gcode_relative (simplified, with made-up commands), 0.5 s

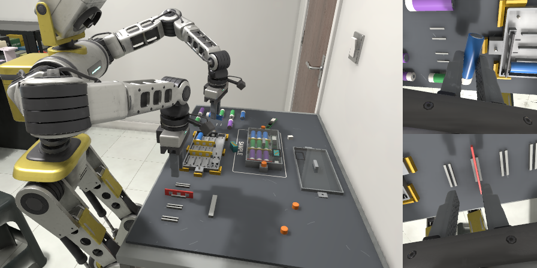R 362 -217 90, 1 1 -100, -17 -98 -1, 30. L 474 161 81, -3 13 -99, -42 -90 -11, 17. Base. Camera 421 -858 516, 0 89 -45, 100 0 1

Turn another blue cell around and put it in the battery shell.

T1 G91 G1 X-2.8 Y-9.4 Z-10.8
T2 G91 G1 X-17.1 Y-41.9 Z2.9 A5.5 B0.8 C52.9 S12.2
